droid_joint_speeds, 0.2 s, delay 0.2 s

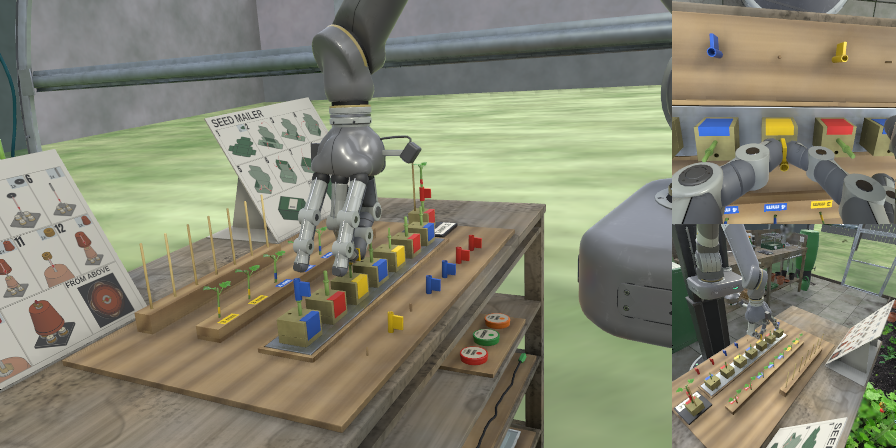R joints 12 26 7 113 -8 49 -122, 541 -23 100, -2 11 -99, -16 98 11, 0, tips 0 -12 174, 30 98 176, 0 9 177, -30 98 176. Torso joints 814. Camera -17 679 381, 62 -74 -26, -78 -62 -8

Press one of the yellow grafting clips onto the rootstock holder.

[0.02, -0.11, 0.01, 0.01, -0.03, 0.12, -0.03, 1.00, 0.000, 0.000, 0.000, 0.000, 0.000, 0.000, 0.000, 0.000, 0.000, 0.000, 0.000, 0.000, -0.001]
